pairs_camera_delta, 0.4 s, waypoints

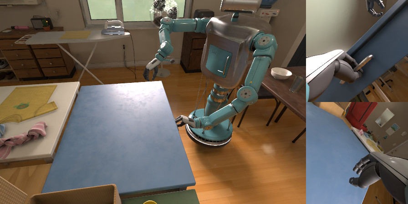R -16 -159 1103, -10 81 58, -88 21 -43, 23, tips 15 28 124, 21 66 126, 4 66 126. L 121 149 1016, -86 46 21, 49 63 60, 0, tips 14 -42 123, 22 -46 123, 5 -45 122. Base. Camera 785, 1 -78 -63

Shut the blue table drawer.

R: position x=-1 y=+0 z=+0 grip=-1 thumb thumb_x=+0 thumb_y=-1 thumb_z=+0 index index_x=+0 index_y=+1 index_z=+0 middle middle_x=+0 middle_y=+0 middle_z=+0 | L: position x=-13 y=-1 z=-4 rotation rx=+0.0 ry=-0.1 rz=+0.0 thumb thumb_x=+4 thumb_y=-23 thumb_z=-11 index index_x=-2 index_y=+11 index_z=-6 middle middle_x=+0 middle_y=+2 middle_z=-2 | base forward=+0 left=+0 turn_left=+0.0
